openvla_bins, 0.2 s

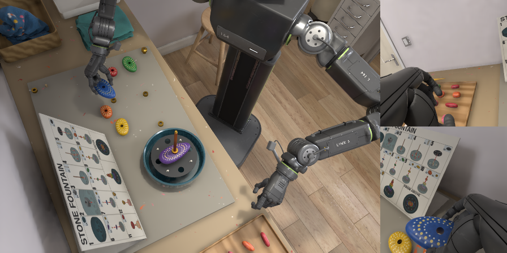R -310 -141 1078, 26 75 61, -75 55 -36, 32, tips 13 10 104, 13 71 105, 6 38 52, -8 35 47, -18 35 43. L 185 215 896, -56 51 65, 28 -63 73, 20, tips 14 -17 91, 14 -62 91, 5 -36 62, -8 -34 55, -18 -33 50. Base. Camera 1068, 7 -47 -88

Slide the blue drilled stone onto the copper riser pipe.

161 144 102 131 108 91 52 128 128 128 128 128 128 128 128 128 128 128 128 128 128 128 128 128 128 128 128 128 65 128 128 128 128 128 128 128 128 128 128 128 128 128 128 128 128 128 128
